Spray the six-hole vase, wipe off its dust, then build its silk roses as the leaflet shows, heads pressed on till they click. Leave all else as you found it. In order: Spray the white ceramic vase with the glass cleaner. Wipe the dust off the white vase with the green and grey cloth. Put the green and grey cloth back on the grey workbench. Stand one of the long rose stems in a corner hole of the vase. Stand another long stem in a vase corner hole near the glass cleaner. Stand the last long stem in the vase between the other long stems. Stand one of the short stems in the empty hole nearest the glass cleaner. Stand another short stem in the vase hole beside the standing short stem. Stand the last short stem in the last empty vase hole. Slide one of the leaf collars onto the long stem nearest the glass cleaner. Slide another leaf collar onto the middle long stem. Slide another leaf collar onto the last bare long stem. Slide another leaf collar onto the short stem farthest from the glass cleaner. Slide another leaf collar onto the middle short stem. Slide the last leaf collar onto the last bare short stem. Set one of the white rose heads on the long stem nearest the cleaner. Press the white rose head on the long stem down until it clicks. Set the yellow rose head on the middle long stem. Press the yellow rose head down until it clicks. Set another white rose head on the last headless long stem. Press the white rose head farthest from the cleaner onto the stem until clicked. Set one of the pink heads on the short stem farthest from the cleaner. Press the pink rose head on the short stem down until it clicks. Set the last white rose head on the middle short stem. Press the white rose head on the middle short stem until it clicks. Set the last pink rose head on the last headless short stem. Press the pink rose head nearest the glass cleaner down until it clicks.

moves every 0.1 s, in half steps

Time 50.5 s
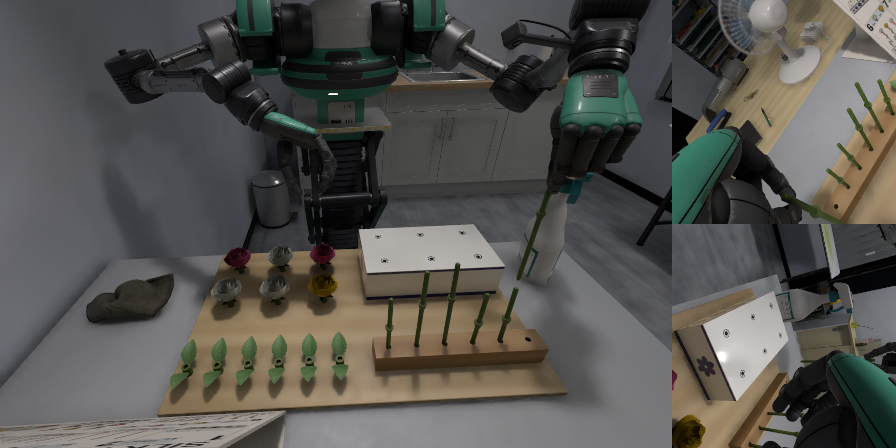C533 R492565379516585450596499529026t515527624i521567625m504568625r487568621l472570609e394524442 L578550348503600502539497592000t515461624i516444626m506456566r490458559l479459553e611534443

L486482610494500505500t501490497i502510497r500499497l500499498
L485494605492502506500t501489496i502511496m500499497
L485496592495502507500t501489496i502512495
L490498563498500504500
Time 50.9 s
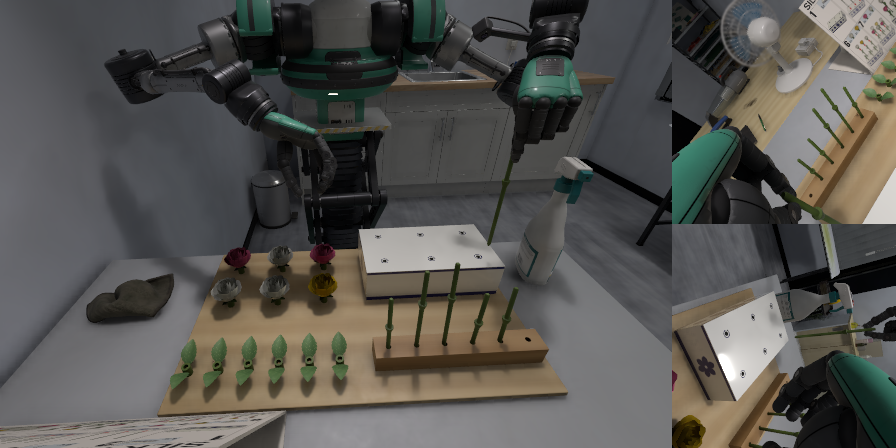C533 R492565379516585450596499529026t515527624i521567625m504568625r487568621l472570609e394524442 L575547372499600496539504592000t515460624i517445625m506455563r490457557l478458551e622537460

L494500531
L498502510
Lr500499499l500500499
L500500500t500502501i499498501m500502511r500502509l501503508
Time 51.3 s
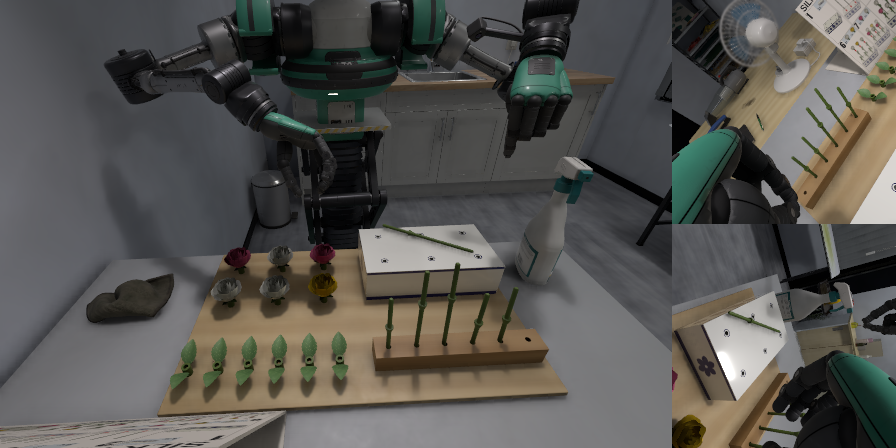C533 R491565379515585450596499529026t515527624i521567625m504568625r487568621l472570609e394524442 L574547374499600496539504592000t515458623i517448624m506455563r490457556l478458551e624537463

Lt500499501i499501501
hold
Lt500499500i500501500
Lt500493498i501507498m500499500l500499500
Rt500498500i500502500m500499500 Lt501495498i501505498m500500497r500500498l500499498
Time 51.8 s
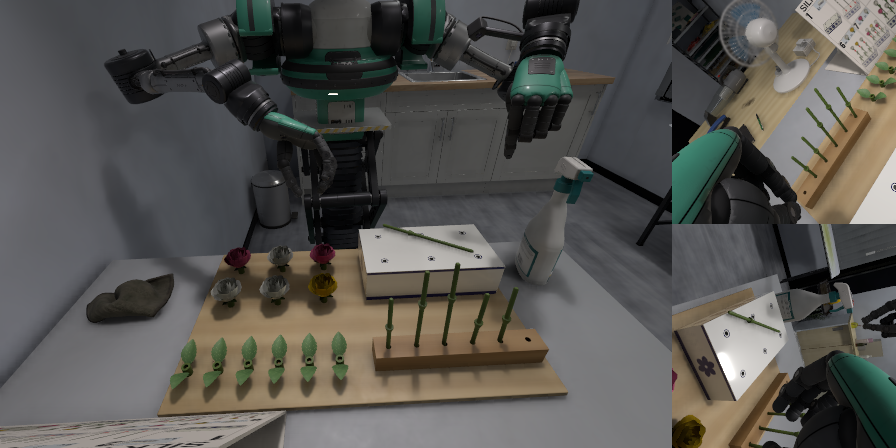C533 R492565379515585450596500529026t515527624i521567625m504568625r487568621l472570609e394524442 L574547374499600496539504592000t515459624i516447626m506457574r490459566l479461559e624537463

Rt500491502i499511502m500492496r501495498l500498500 Lr500500497l500500497
Rt500477502i497524502m501479477r502480485l503486495 Lm500500497l500500497
Rt500469500i495531499m502478461r502474467l507471479 Lm500500497r500500497
Rt500471497i495526496m502486458r502479457l507471462 Ll500499498
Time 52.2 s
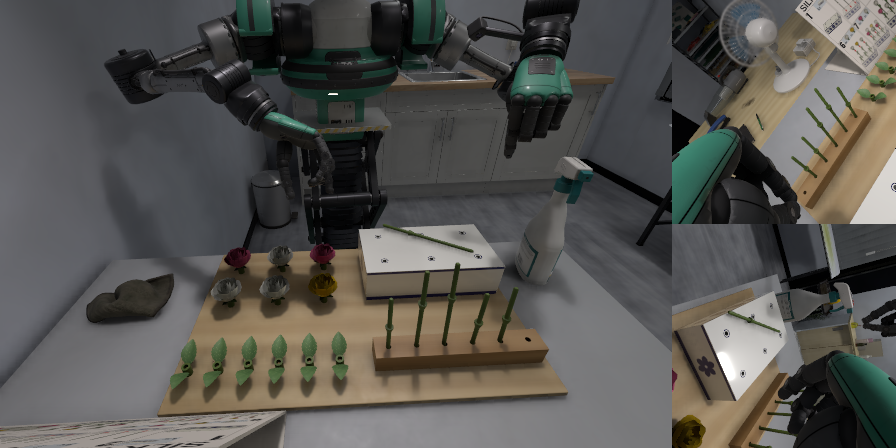C533 R492565379515585450596500529047t515506626i518590628m505547603r489548606l475555603e394524442 L574547374498600496539504592000t515459624i517447625m506456570r490459562l478461556e624537463

Rt501481496i498515496m501497473r501491464l504484461 Lt500496499
Ri499507498m501500488r501499478l500497475
Rm500500496l500501487
Rt500499500r500501496 Ll501500500
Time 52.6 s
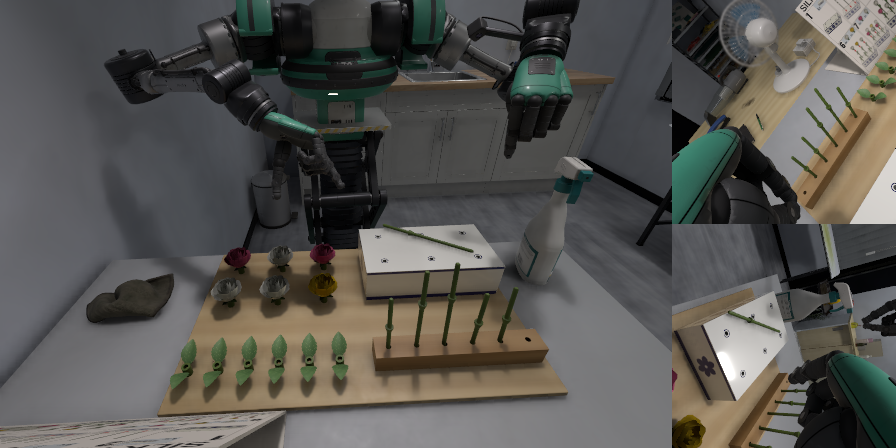C533 R492565379515585450596500529072t515488623i516606624m506544576r490540569l479539565e394524442 L574547374499600496539504592000t515459624i517447625m506457569r490459561l478460555e623537463

Rr500500498l500500496 Li501504499
hold
hold
R507502502502506499500t500511502i500495502 L500498500496508501500t500498499i500502499
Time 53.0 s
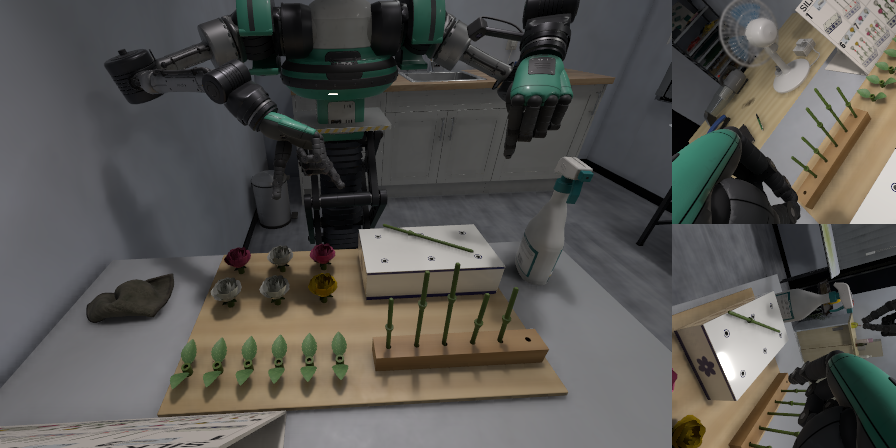C533 R491565379515585450596500529072t515488623i516606624m506544575r490540566l478539560e394524442 L574547374499600496539504592000t515459624i517447626m506457569r490459561l479460555e623537463

R515506503502516496500t500516501i500489502 L500496500493514501500t500504500i499496500m500500502r500500502l500500502
R525510505505526493500t500515499i500489501 L502494499487522500500t500511500i498489500m500500505r500500504l501502503
R532512507506532492500t500510494i500489499 L500492497483528501500t500513500i498488500m500500505r500500505
R535512508506536492500t500510488i500489492 L500492497483532501500t500510500m500500502r500500502l500501503
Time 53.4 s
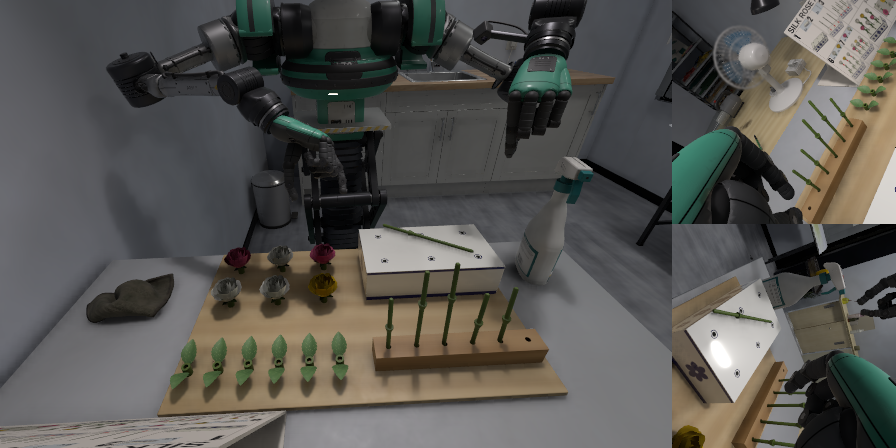C533 R496567380510586451599495512048t515505623i516593625m506544575r490540566l478539560e396526441 L574546373497599488553512584004t515467624i516439625m506457573r490460564l479461558e625537466

R533512509506536492500t501511484i500487484 L500492497483532501500m500500501r500500502
R532512507507536489500t501510487i501488484 L500492497483532501500m500500501
R534514506507536489500t501512493i501490490 L500492497483532501500
R534514506508536491500t500510498i501490497 L502492496483532501500
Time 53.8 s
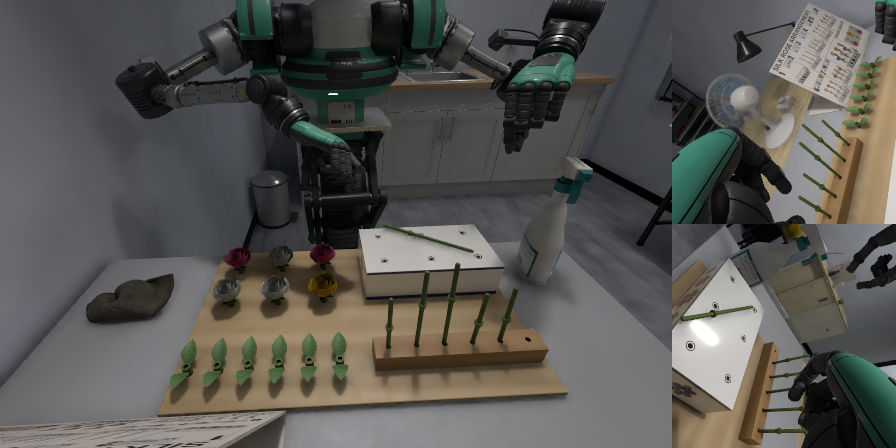C533 R503570381503588453598489485027t517518607i516577608m506544575r490540566l478539560e400532439 L574544372492597476571522567011t515472624i515435625m506457574r490460566l479461559e625538468

R534512506506538492500t501511499i501490499 L502494496483532501500t500499500
R534512506506538492500i501492500 L502496496483532501500
R534514506506536492500t501505500i501495500e541538484 L499498496483532501500
R534514506506536492500t500503500i500496500 L499498496483532501500
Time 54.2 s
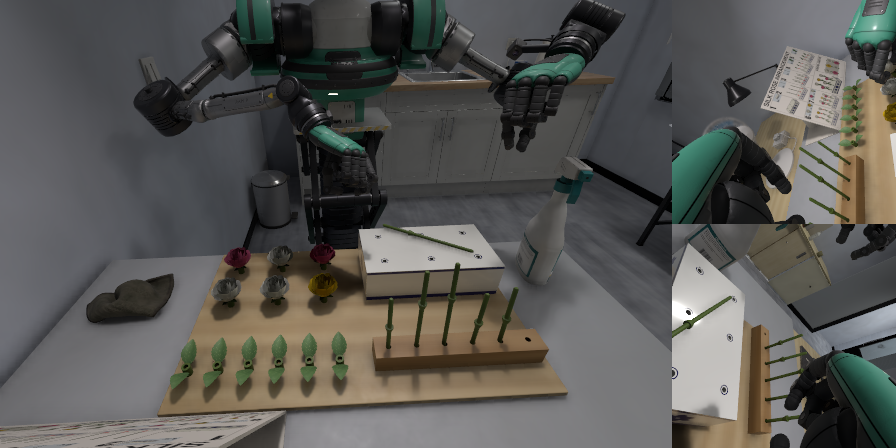C533 R509572383497591458591485461012t517528606i517567608m506544575r490540566l478539560e409541435 L574543371485594468583529548011t515471624i515435625m506457574r490459566l479461559e624540468

R534514506506536492500t500497499i501494498m500500499r500500499 L499498496483532501500
R532514505505536491500t500496500i500498500r500501500 L499500493483532501500
R532514505505536491500t500501500 L499500493483530501500
R534512506506536492500t500507498i501494498m500500499r500500499l501500499 L498502494484530500500
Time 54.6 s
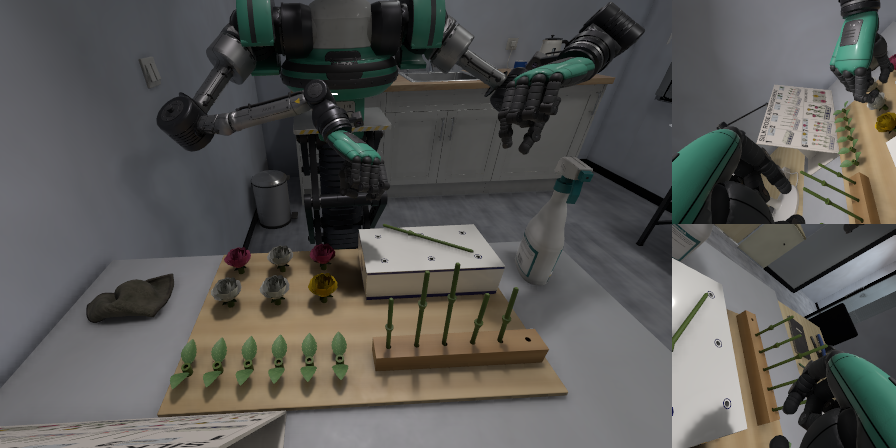C533 R516576384492593465573482435011t518527606i518563608m506544574r490541566l478539559e420550433 L573543369475588460591536520011t515471624i515435625m506457574r490459566l479461559e621543464

R534512506506536492500t500501500i500501500m500500501r500499500l501500500 L498504494483532498500
R532514507506536492500t500501500m500500501 L498504491482532500500
R531514506506536492500t500499501m500500501r500500501l500500501e562524493 L498506491483532501500
R532514505506536492500 L496506493483532501500
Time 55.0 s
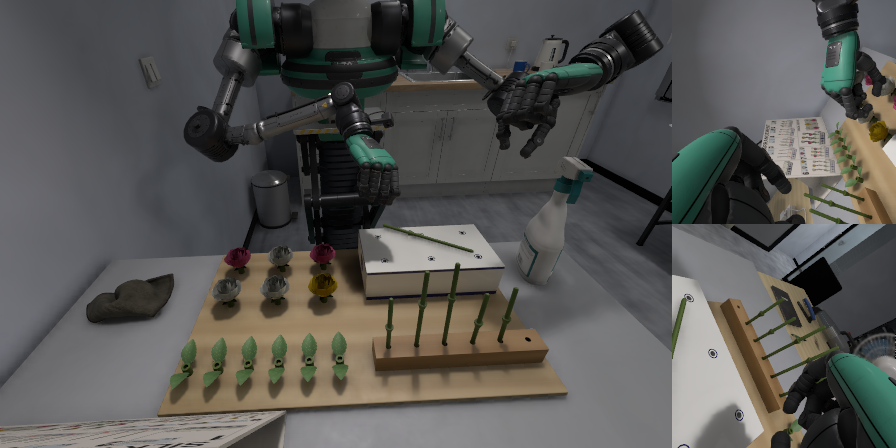C533 R523579386489595472552482416008t517531606i518563608m506544574r490540566l479539559e433556432 L573544367464582456593536493011t515471624i515435625m506457574r490459566l479461559e617544459

R532512505506536492500 L496508493483532501500
R532512505506536492500 L497508490484532500500
R531514506506536492500 L497508490484532500500
R531514506506536492500 L495506491483530501500
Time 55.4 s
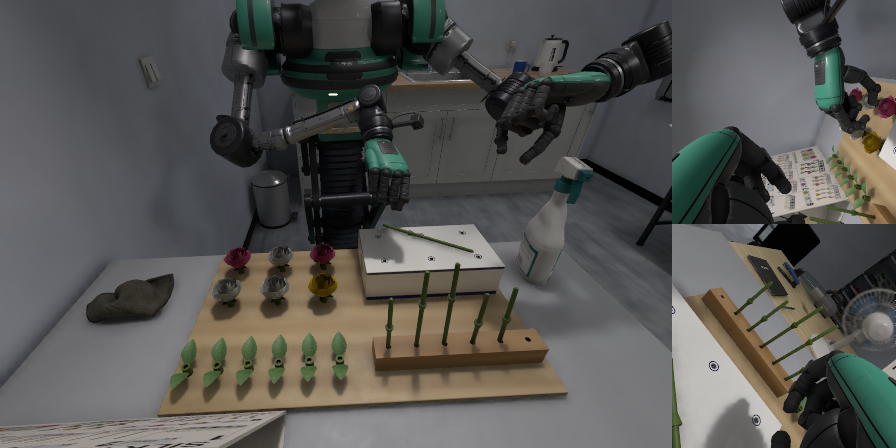C533 R530582387488597480526484405008t517531606i518564608m506544574r490540566l479539560e447561433 L572545365453577456588535467011t515471624i515435625m506457574r490459566l479461559e613544452

R531512506506536492500 L496506493483530501500
R532512505506536492500 L498506494486524499500
R532512505505536491500 L498504494492518499500
R531514506505536491500e559500509 L499502496494510499500
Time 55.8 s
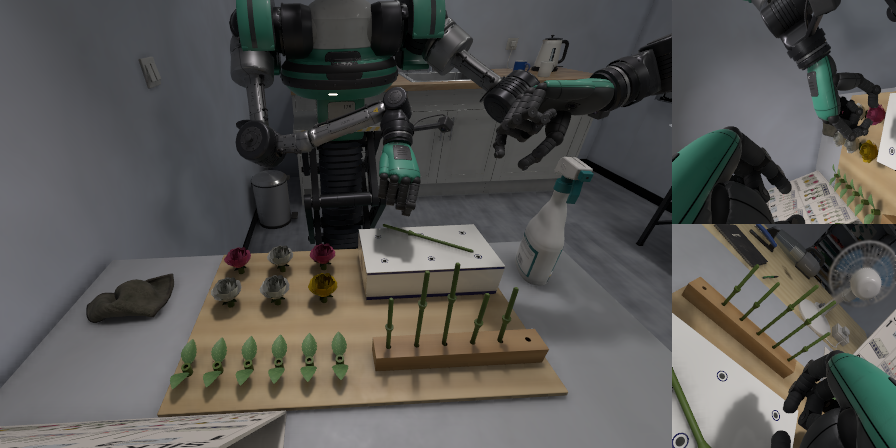C533 R537585389490599488499488401008t517531606i518564608m506544574r490540566l479539560e461563436 L571546364445572458580531448011t515471624i515435625m506457574r490459566l479461559e609541446

R531514506508536491500e554490500
R531514506508536491500e550478488
R531512506506536492500e546472483
R529512504506536492500e544470484
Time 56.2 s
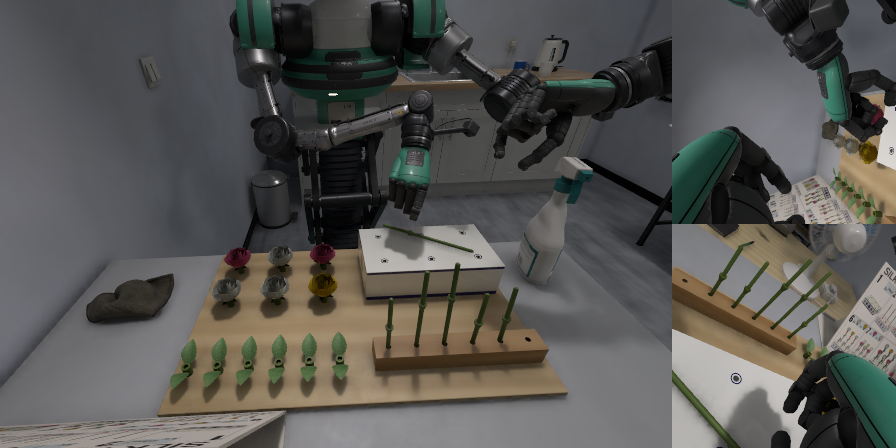C533 R544588390494600496471494404008t517531606i518564608m506544574r490540566l479539560e472559434 L571546364444571458579530447011t515471624i515435625m506457574r490459566l479461559e609541446

R528512506506536492500e543470486
R524510504506530492500e534474488
R518506503503520495500e524480491
R508502501502510496500e512488495
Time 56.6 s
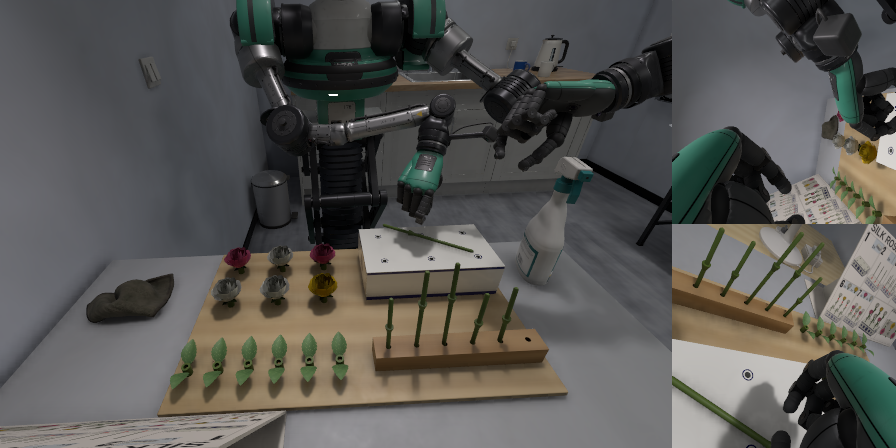C533 R549590391499600500451500413008t517531606i518564608m506544574r490540566l479539560e479553432 L571547364444572458579530447011t515471624i515435625m506457574r490459566l479461559e609541446

R501500502 L498498501
hold
hold
R500508500
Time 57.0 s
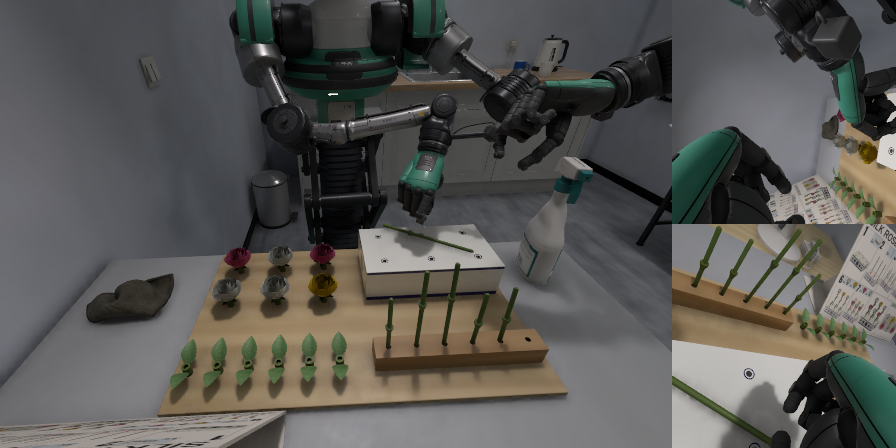C533 R549590392500600501450500414008t517531606i518564608m506544574r490540566l479539560e479553432 L570546364444572458579530447011t515471624i515435625m506457574r490459566l479461559e609541446

R500520500500502500500e499496496
R500534500e498492491
R500542497e498492491
R500542497e499494493
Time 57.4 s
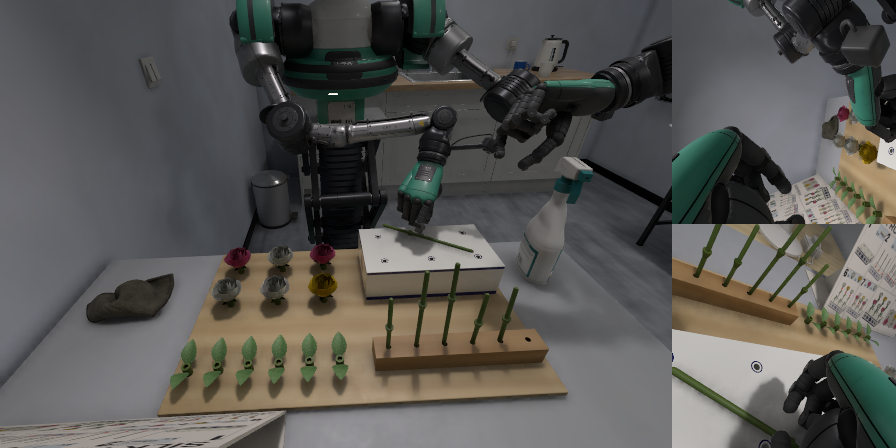C533 R550597391500600501449500414008t517531606i518564608m506544574r490540566l479539560e479552431 L571546364444572458579530447011t515471624i515435625m506457574r490459566l479461559e609541446

R499538498500502500500e499492493
R500528500e501492494
R500518500e501494494
R500512500e501494494
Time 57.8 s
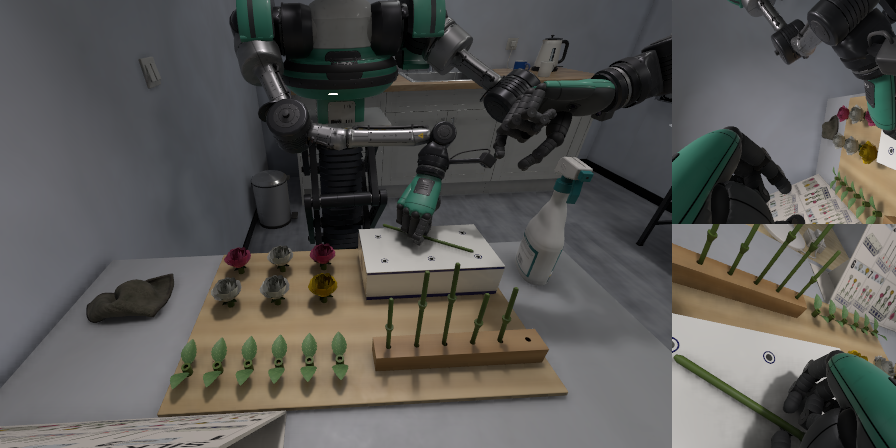C533 R550603391500600500448500414008t517531606i518564608m506544574r490540566l479539560e479550430 L571546364444572458579530447011t515471624i515435625m506457574r490459566l479461559e609541446

R498508501e499494493
hold
hold
Rt500499501i499500501
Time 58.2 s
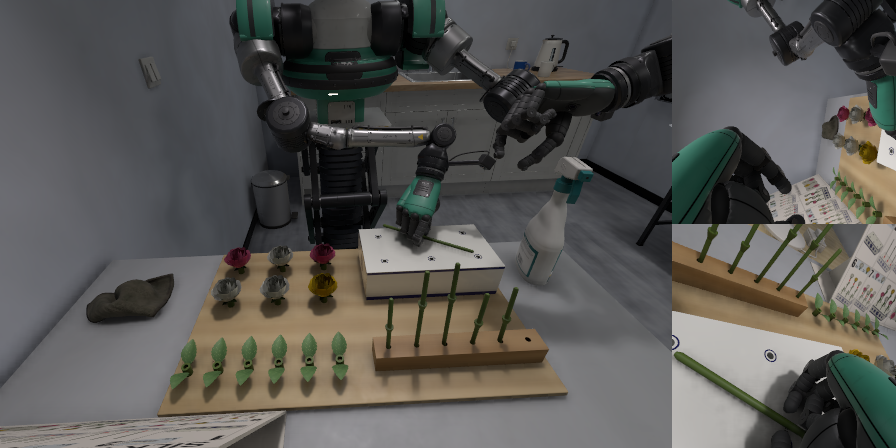C533 R549604391500600500448500414007t518531606i518564607m506544574r490540566l479539560e479549429 L570546364444572458579530447011t515471624i515435625m506457574r490459566l479461559e609541446

Rt500504501i500496501
hold
Rt500504500i500496501
R500506500i500496501
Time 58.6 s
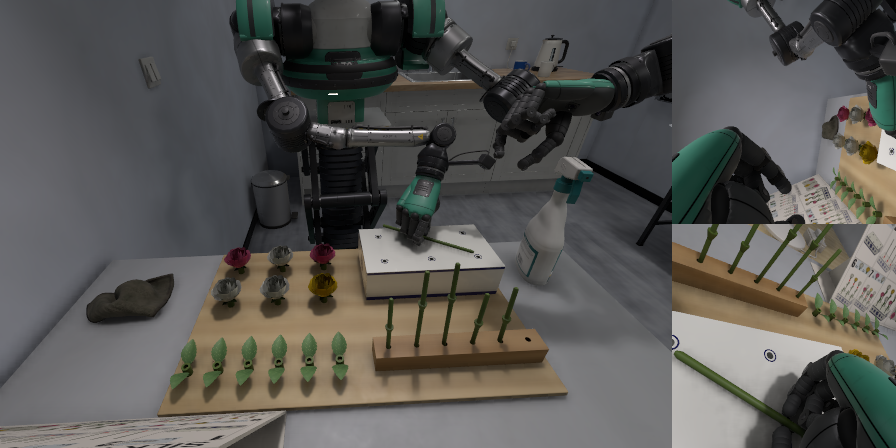C533 R549604391500600500448500414002t518535606i518560607m506544574r490540566l479539560e479549428 L570546364444572458579530447011t515471624i515435625m506457574r490459566l479461559e609541446

Rt500502500i501496501
Ri501496501
Rt500502500i500496501
Rt500500501i500498501
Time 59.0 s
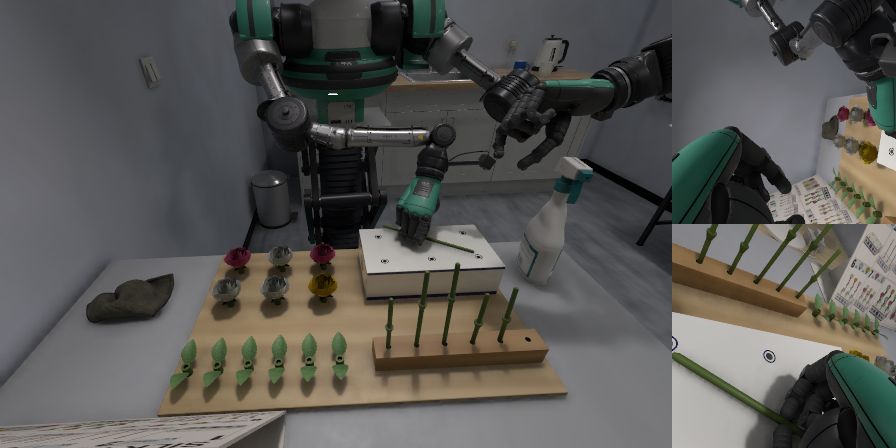C533 R549604391500600500448500414000t517536606i519555607m506544574r490540566l479539560e479549428 L570546364444572458579530447011t515471624i515435625m506457574r490459566l479461559e609541446

Rt500500499i500499499m500500499r500500499l500500499
Rt500502498i500498499m500500497r500500497l500500497
Rl501500497
Ri500497500m500500497r500500497
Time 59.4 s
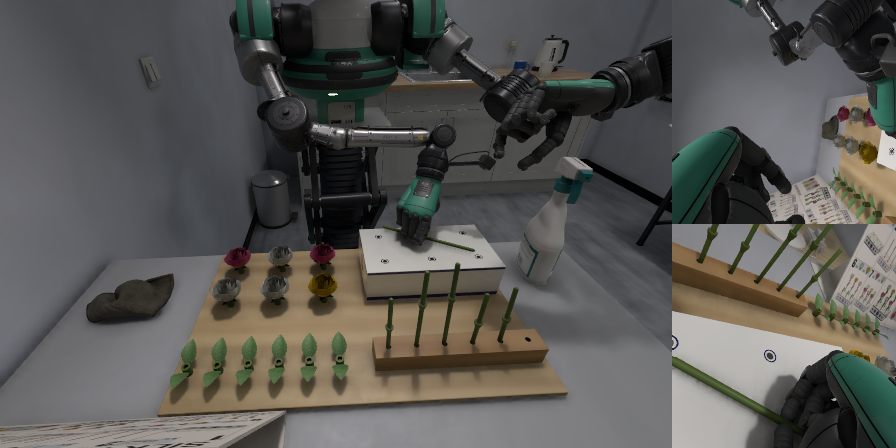C533 R549604391500600500448500414000t517537605i519555606m506544572r490540564l479539557e479549429 L570546364444572458579530447011t515471624i515435625m506457574r490459566l479461559e609541446

Rm500500497r500500497l501501497
Rm500500497
Rt501503499m500500497r500500497
Rm500500497r500500497l500500498
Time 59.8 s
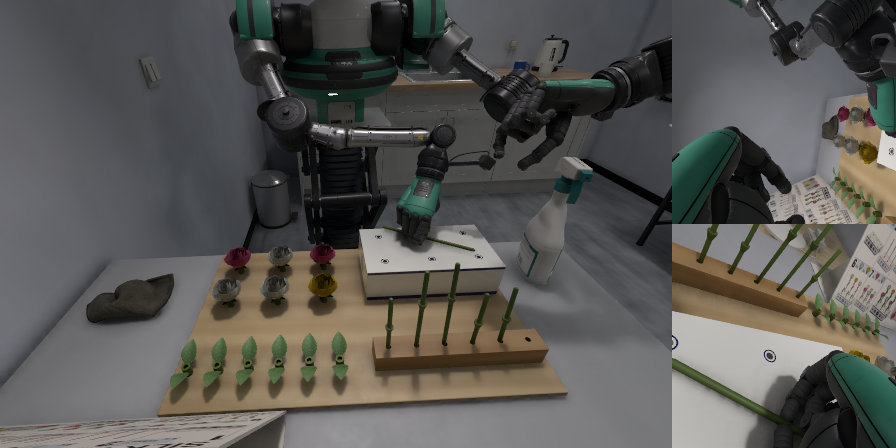C533 R549604391500600500448500414000t517536606i519554606m506544568r491540561l479540555e479549429 L570546364444572458579530447011t515471624i515435625m506457574r490459566l479461559e609541446

Rm500500497
hold
Rm500501498r499501499l500501499
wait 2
R501500504r500501499
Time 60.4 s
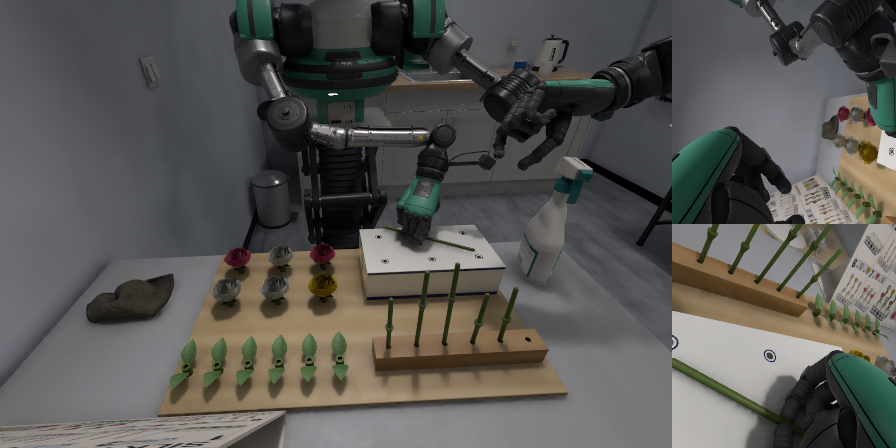C533 R549604391500600500448500414000t518537606i519554606m507545565r490541558l479541553e479549429 L570546364444572458579530447011t515471624i515435625m506457574r490459566l479461559e609541446

R501496504e499490493
R500488503e498484488
R500482500e497484487
R500480500e500484487
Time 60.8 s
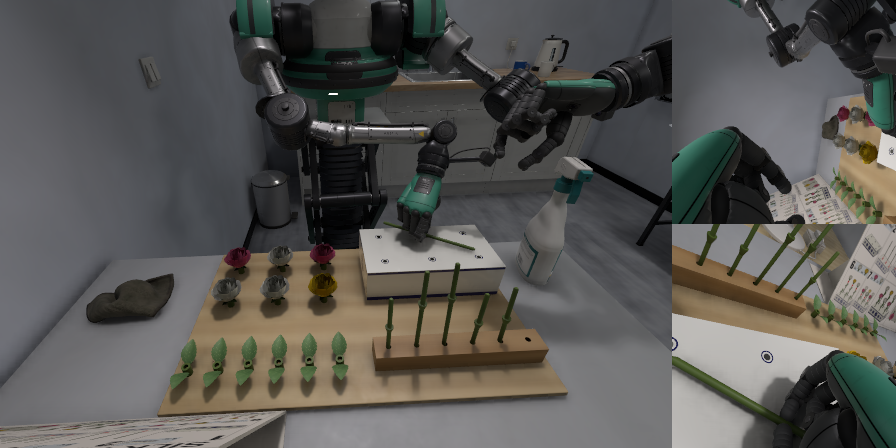C533 R550602391500600500448500414000t518537606i519555608m507545565r490541558l479541552e479547427 L571546364444572458579530447011t515471624i515435625m506457574r490459566l479461559e609541446

R500480500e498484488
R500478500e498484488
R498482501t500504499i501497499r500501499e498484488
R499482498e498484488
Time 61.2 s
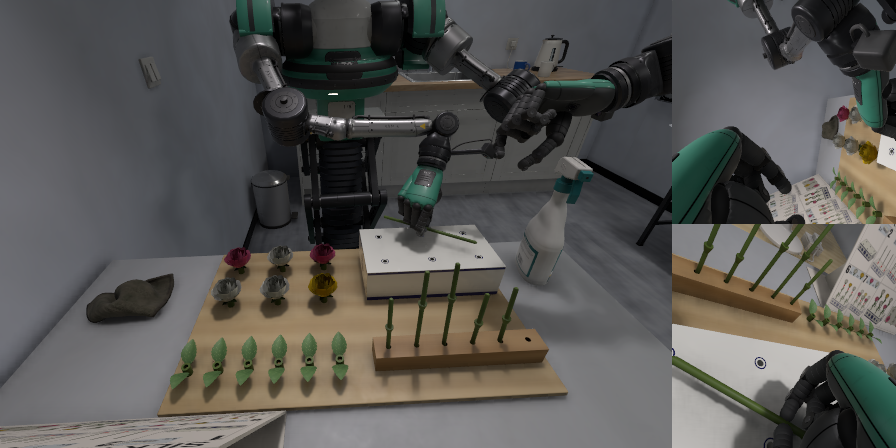C533 R550598391500600500448500414000t518537606i519555608m507545565r490541558l479541552e478544424 L570546364444572458579530447011t515471624i515435625m506457574r490459566l479461559e609541446

R500480500e498482488
R500480500i500496498e501482489
R500480500e500484490
R500480500e499488493
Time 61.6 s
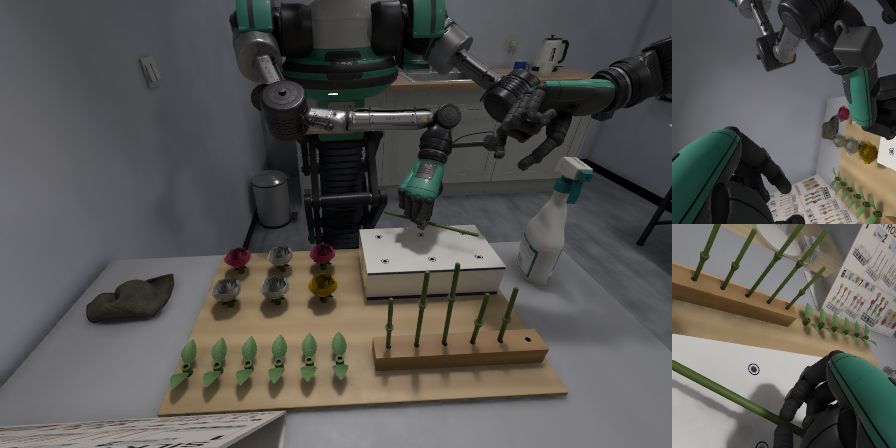C533 R550594391500600500448500414000t517537606i519554608m507545565r490542557l479541552e478540422 L570546364444571458579530447011t515471624i515435625m506457574r490459566l479461559e609541446

R500482500e501492494
hold
hold
hold
hold
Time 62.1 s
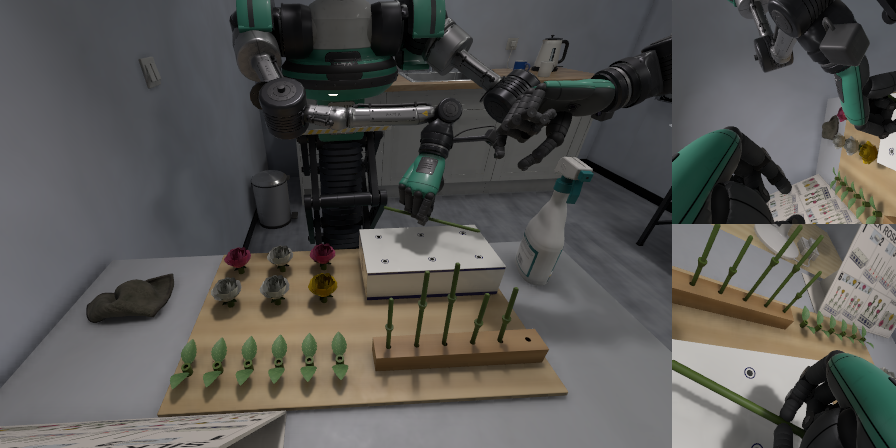C533 R550592391500600500448500414000t517537606i519554608m507545565r490542557l479541552e478539421 L570546364444572458579530447011t515471624i515435625m506457574r490459566l479461559e609541446

hold
R501498502
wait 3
R497490500497494505500
R497478500493490511500
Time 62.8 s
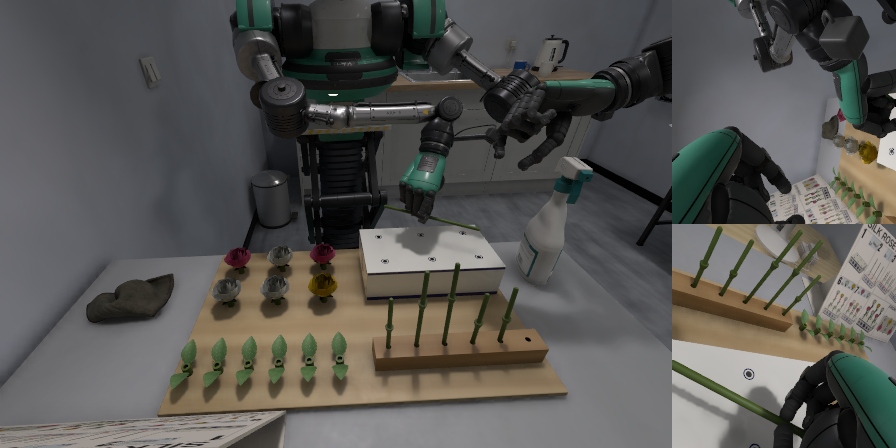C533 R549590391497600499451498413000t517537606i519554608m507545565r490542557l479541552e478538421 L570546364444572458579530447011t515471624i515435625m506457574r490459566l479461559e609541446

R497464497490484516500
R496456495487478521500
R493454495485476523500
R493458495483476524500
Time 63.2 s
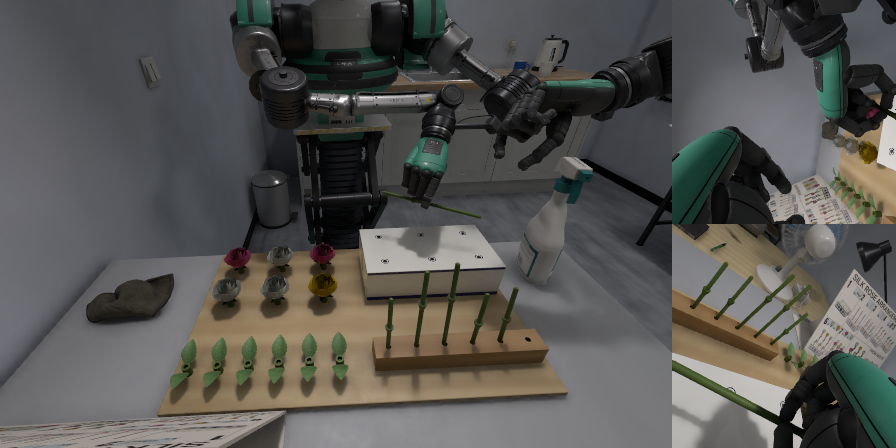C533 R548581390484598487467482407000t517537606i519554608m507545565r490542557l479541552e479533419 L571546364444571458579530447011t515471624i515435625m506457574r490459566l479461559e609541446

R493464495485476523500
R493470495485476523500
R492476494485476523500e496490495
R493482495485476523500e493502498
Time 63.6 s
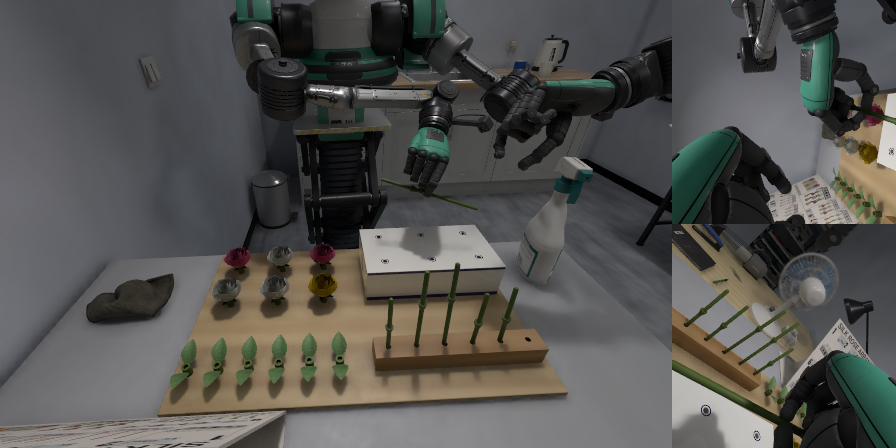C533 R546575388471592472488468406000t517537606i519554608m507545565r490542557l479541552e479528417 L571546364444571458579530447011t515471624i515435625m506457574r490459566l479461559e609541446

R493484495485476523500e492506499
R493486495483476524500e489506499
R493488495485476523500e487504497
R491490495485476523500e483504496
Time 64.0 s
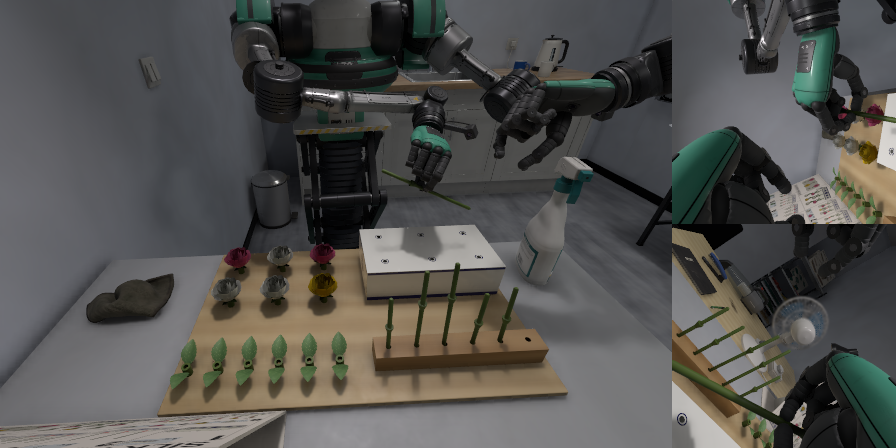C533 R544572386463582456511457410000t517537606i519554608m507545565r490542557l479541552e476529416 L571546364444572458579530447011t515471624i515435625m506457574r490459566l479461559e609541446

R491490495485476523500e481506495
R492490496485476523500e479506497
R491492495485476523500e476506496
R491494495485476523500e475504495
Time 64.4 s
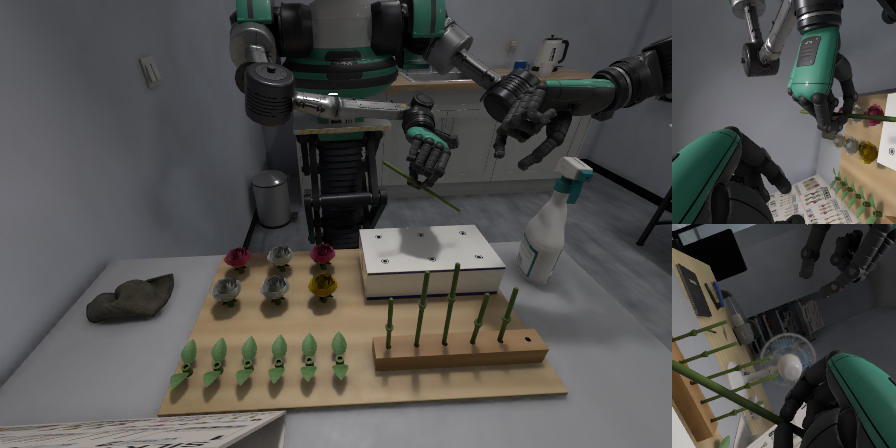C533 R542569384460569440534451420000t517537606i519554608m507545565r490542557l479541552e472530415 L571546364444571458579530447011t515471624i515435625m506457574r490459566l479461559e609541446

R491496495485476523500e472504494
R491494495485476523500e472494492
R489494493485476523500
R489496493485476523500
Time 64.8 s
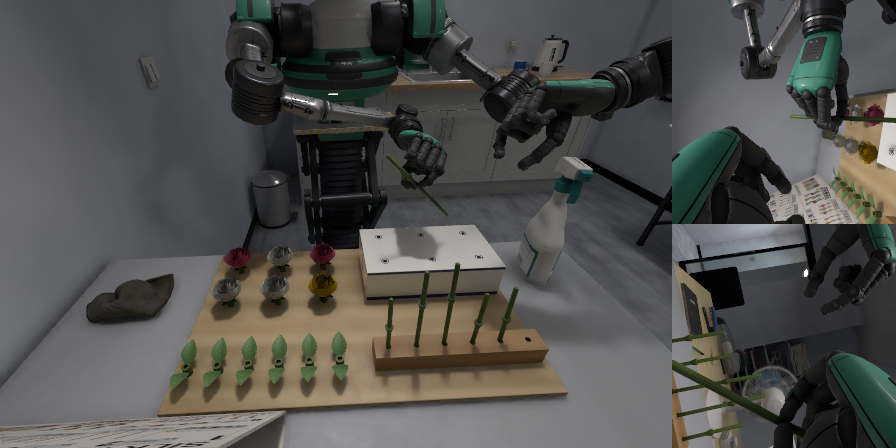C533 R540568382461555426556450434000t517537606i519554608m507545565r490542557l479541552e466529414 L570546364444571458579530447011t515471624i515435625m506457574r490459566l479461559e609541446

R488496495485476523500
R488494495485476523500e471480490
R489494493485476523500e464492494
R489496493485476523500e458498496
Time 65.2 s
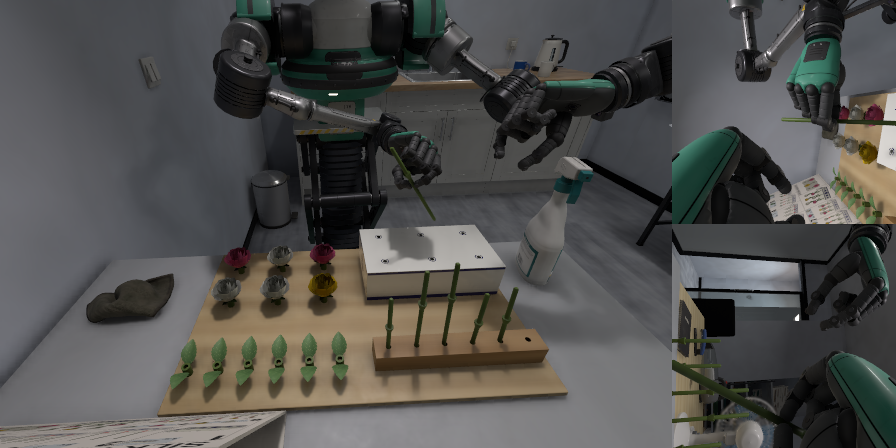C533 R538566380468539414575455451000t517537606i519554608m507545565r490542557l479541552e460525411 L571546364444571458579530447011t515471624i515435625m506457574r490459566l479461559e609541446

R488498495485476523500e456498497
R488496495485476523500e455498498
R486496493485476523500t501503499i501495497e453494500
R488494492485476523500e459482497
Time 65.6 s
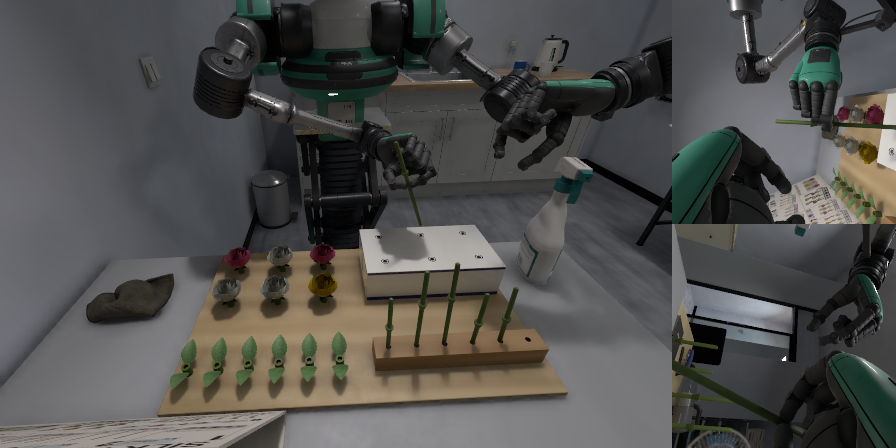C533 R536565379479524405589464471000t517537606i519554607m507545565r490542557l479541552e451525411 L570546364444571458579530447011t515471624i515435625m506457574r490459566l479461559e609541446

R488494492485474523500
R486496493485476523500
R485496491485476523500
R485498489487476521500
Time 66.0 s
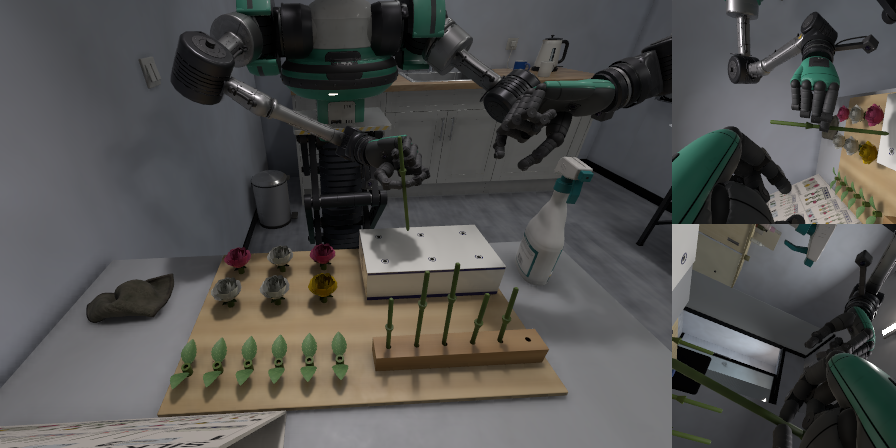C533 R534564377494511401597478491000t518537607i519554607m507545565r490542557l479541552e444518410 L571546364444571458579530447011t515471624i515435625m506457574r490459566l479461559e609541446

R484498487487476521500e463468502
R481502487487476521500e452484508
R475516482490480519500e449502513
R470526476492486512500e453516515
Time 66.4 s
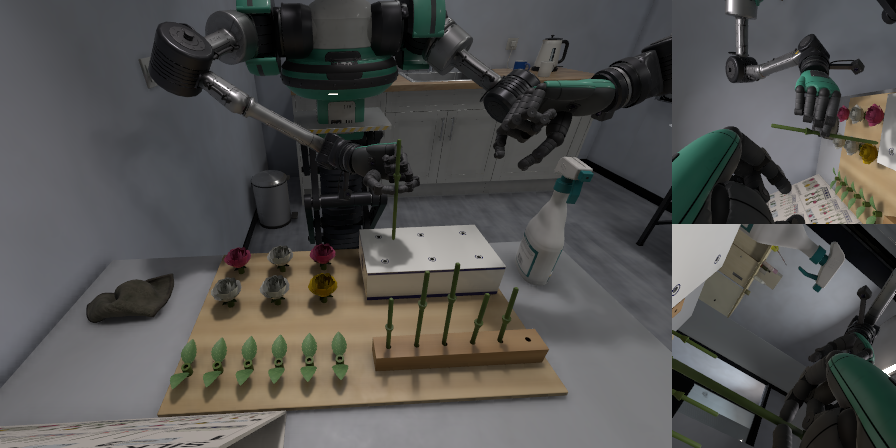C533 R530565373508502400599492508000t518537607i519554607m507545565r490542557l479541552e434514412 L570546364444571458579530447011t515471624i515435625m506457574r490459566l479461559e609541446

R477524478495494507500e469520513
R487516487e484518508
R496506495e491510505
hold
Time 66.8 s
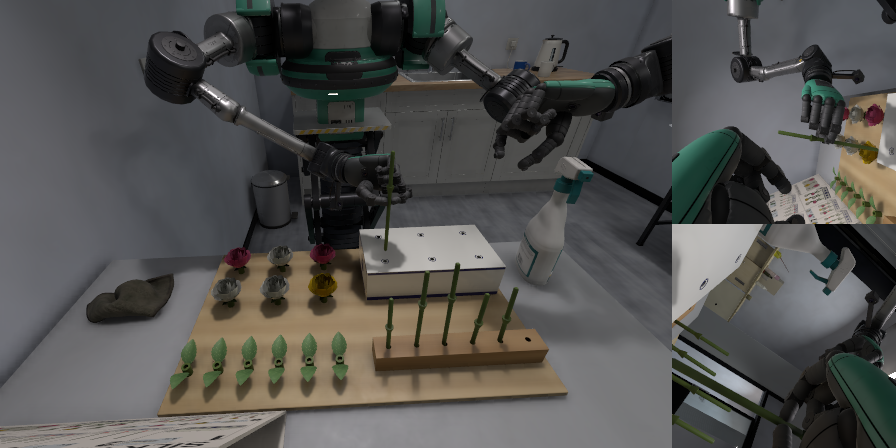C533 R528568371510500401599494510000t518537607i519554607m507545565r490542557l479541552e430518413 L570546364444572458579530447011t515471624i515435625m506457574r490459566l479461559e609541446

hold
hold
R501510502
R503522503e501524504
R501526502e496532508
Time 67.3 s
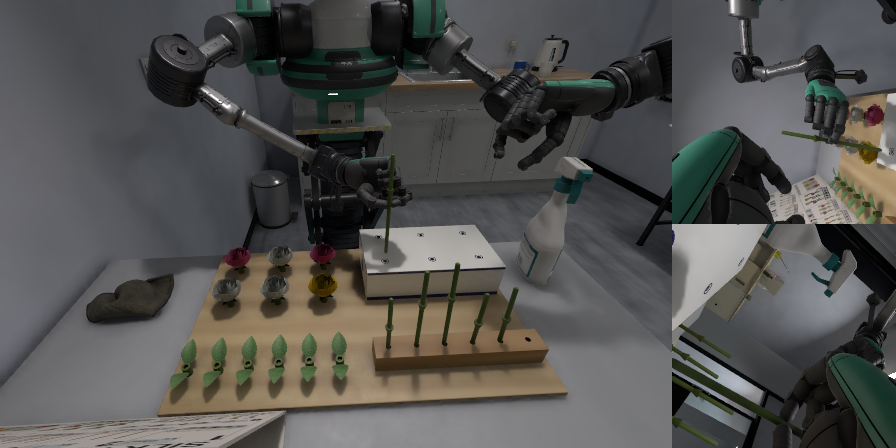C533 R528570371510500400599494510000t518537607i519554607m507545565r490542557l479541552e430520414 L570546364444572458579530447011t515471624i515435625m506457574r490459566l479461559e609541446

R500522500e496528508
hold
hold
R500500500
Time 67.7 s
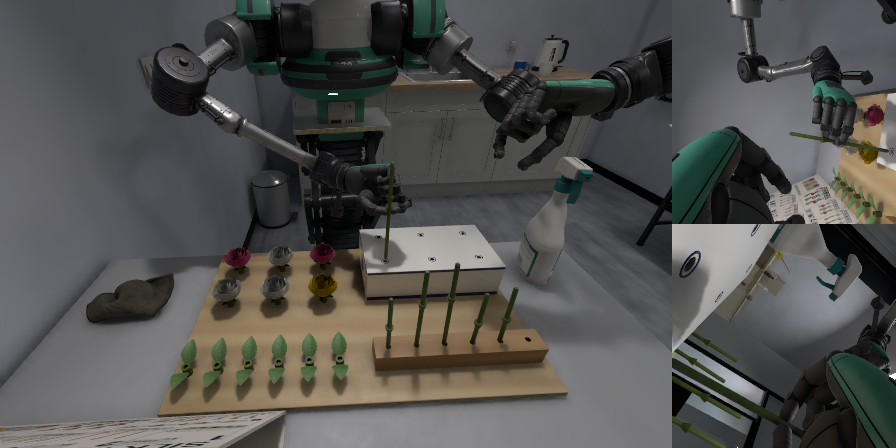C533 R528573371510500400599494510000t518537607i519554607m507545565r490542557l479541552e430524415 L570546364444572458579530447011t515471624i515435625m506457574r490459566l479461559e609541446

hold
hold
R498504501
R498510501
R498512501
